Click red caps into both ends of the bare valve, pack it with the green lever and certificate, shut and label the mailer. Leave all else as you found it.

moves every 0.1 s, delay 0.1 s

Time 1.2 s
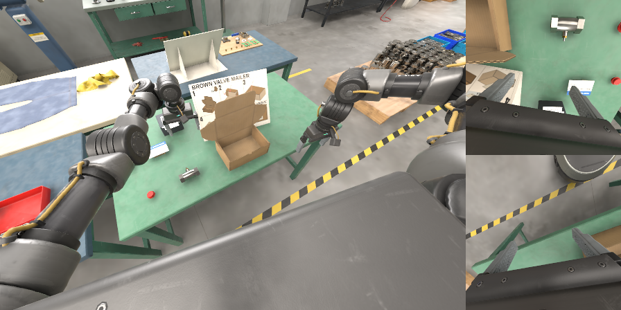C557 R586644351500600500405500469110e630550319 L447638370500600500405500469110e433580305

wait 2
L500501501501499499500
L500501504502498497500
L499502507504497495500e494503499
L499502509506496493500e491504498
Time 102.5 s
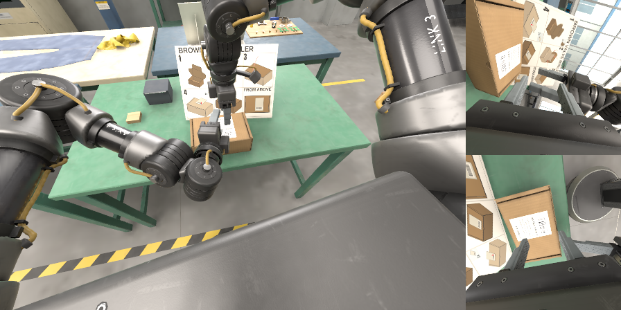C557 R495596350500600500518500402059e553507339 L489589337510519598497402519060e415553307

done
